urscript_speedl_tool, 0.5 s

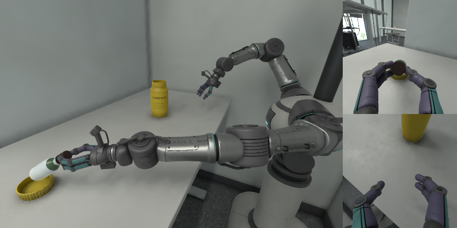R 148 230 766, -55 82 -15, -25 0 97, 48, tips 0 -30 96, 8 29 97, -8 29 97. L -225 237 306, -99 12 0, 0 0 100, 13, tips 0 11 95, 8 -15 96, -8 -13 96. Camera 336, 1 39 92, 100 -2 0

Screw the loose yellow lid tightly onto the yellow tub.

speedl(in_tool([-0.021, 0.001, 0.028, 0.00, 0.00, 0.00]), a=5) # right
rq_move(107) # right
set_thumb([0.000, 0.000, 0.000]) # right
set_index([0.000, 0.000, 0.000]) # right
set_middle([0.000, 0.000, 0.000]) # right
speedl(in_tool([-0.034, -0.001, 0.006, 0.00, 0.00, 0.00]), a=5) # left
rq_move(254) # left
set_thumb([0.000, 0.000, 0.000]) # left
set_index([0.000, 0.000, 0.000]) # left
set_middle([0.000, 0.000, 0.000]) # left
